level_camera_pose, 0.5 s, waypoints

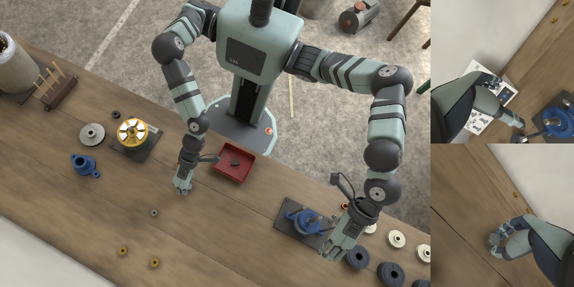R -72 974 239, 1 100 -1, -43 0 -90, 21, tips 12 21 104, 20 57 106, 5 51 105, -8 34 53. L 315 750 57, 1 100 0, 47 -1 88, 81, tips 13 10 103, 18 -89 104, 3 -89 105, -11 -90 102. Base. Camera 994, 3 92 38, 100 -3 0
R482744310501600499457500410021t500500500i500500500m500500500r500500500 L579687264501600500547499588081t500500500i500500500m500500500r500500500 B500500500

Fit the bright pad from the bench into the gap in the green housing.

R482738310501600499457500410006t502509498i499493498m500497499r500500497
